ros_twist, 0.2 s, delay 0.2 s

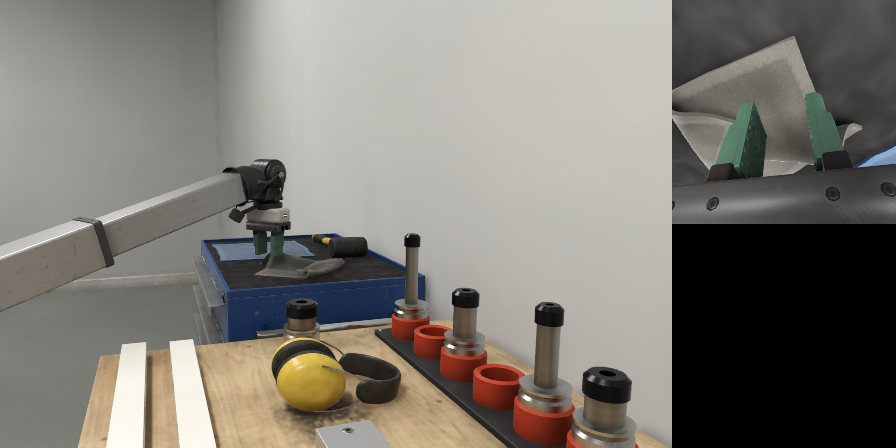R 911 582 120, 0 0 -100, -69 73 -1, 35. Camera 652 -731 369, 31 94 -14, 95 -31 0

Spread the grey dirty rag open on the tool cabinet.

twist: {linear: {x: -0.046, y: -0.012, z: -0.068}, angular: {x: 0.00, y: 0.00, z: 0.35}}
gripper: {position: 0.035}
